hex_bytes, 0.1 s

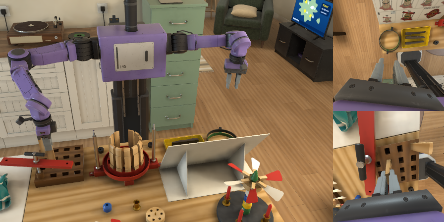R -466 861 993, 0 100 0, -22 0 97, 11. L 326 686 1252, -1 100 0, -100 -1 4, 28. Base. Camera 1019, 2 56 83, 100 -3 0

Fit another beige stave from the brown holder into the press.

7DA80776E800800800FFF800800800800800800B36800800800
